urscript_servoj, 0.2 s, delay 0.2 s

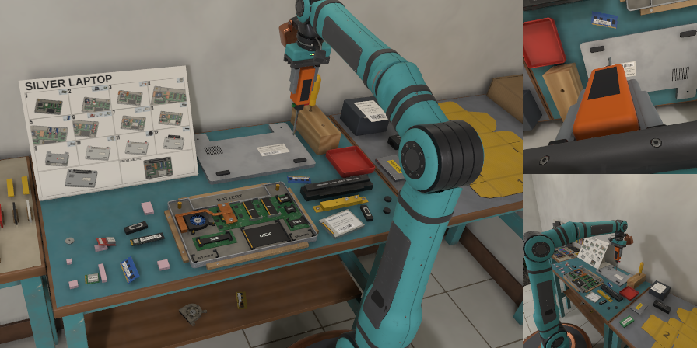R joints 9 -3 92 0 91 -5, 620 -90 264, 0 0 -100, 7 100 0, 42. Camera -431 733 994, 65 -45 -62, -50 -86 11
servoj([0.1613, -0.0488, 1.6037, 0.0039, 1.5846, -0.0901])
rq_move(158)

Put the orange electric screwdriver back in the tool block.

servoj([0.3172, 0.0623, 1.5004, -0.0025, 1.5801, -0.2203])
rq_move(198)
